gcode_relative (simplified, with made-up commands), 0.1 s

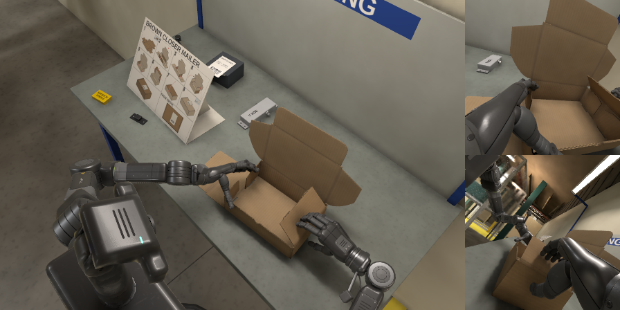R 496 -105 98, -4 76 -65, -4 65 76, 61, tips 15 9 124, 21 86 125, 4 83 125, -12 85 122, -28 87 109. L 473 133 79, 26 -76 -59, -96 -27 -7, 96, tips 21 30 113, 22 -122 113, 11 -123 113, -13 -125 111, -29 -116 93. Base. Camera 20 -314 1107, 40 45 -80, 75 -66 0

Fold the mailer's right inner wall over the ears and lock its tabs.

T1 G91 G1 X-0.1 Y3.2 Z0.1 A-2.2 B-0.2 C0.9 S61.9
T2 G91 G1 X-0.1 Y0.5 Z-0.5 A0.0 B0.2 C0.2 S96.0
